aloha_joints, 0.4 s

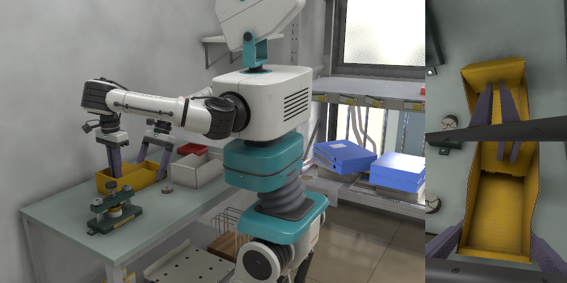R joints 84 16 -100 78 -79 50 -29, 510 73 878, 4 50 -87, 100 -7 0, 115. L joints 107 36 -118 87 -75 73 -49, 520 216 928, 0 0 -100, 100 -7 0, 14. Torso joints 379. Base. Camera -531 1041 1476, 57 -76 -32, -81 -59 -4
[1.863, 0.623, -2.067, 1.513, -1.307, 1.269, -0.855, 0.11, 1.466, 0.281, -1.744, 1.370, -1.383, 0.877, -0.505, 0.90, 0.379, 0.000, 0.000, 0.000]

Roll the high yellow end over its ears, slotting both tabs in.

[1.772, 0.578, -2.093, 1.490, -1.367, 1.193, -0.816, 0.11, 1.462, 0.277, -1.748, 1.367, -1.387, 0.874, -0.503, 0.86, 0.378, 0.000, 0.000, 0.000]
